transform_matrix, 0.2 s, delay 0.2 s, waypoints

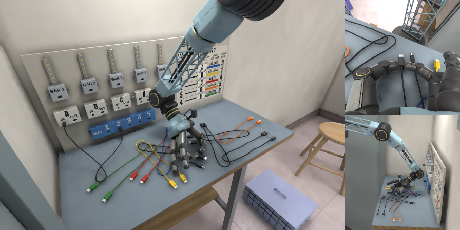R 605 171 22, -70 -33 -63, -53 84 15, 8, tips 0 -18 159, 30 108 169, 0 13 160, -30 112 167. Camera 147 392 505, 83 -22 -51, -27 -96 -3
matrix: -0.479 -0.525 -0.703 0.605 -0.433 0.838 -0.331 0.171 0.764 0.145 -0.629 0.022; gripper: 0.008; thumb: 0.000 -0.018 0.159; index: 0.030 0.108 0.169; middle: 0.000 0.013 0.160; ring: -0.030 0.112 0.167

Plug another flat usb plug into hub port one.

matrix: -0.547 -0.376 -0.748 0.560 -0.344 0.916 -0.208 0.158 0.764 0.143 -0.630 0.046; gripper: 0.000; thumb: 0.000 -0.004 0.150; index: 0.030 0.095 0.176; middle: 0.000 -0.008 0.148; ring: -0.030 0.100 0.174
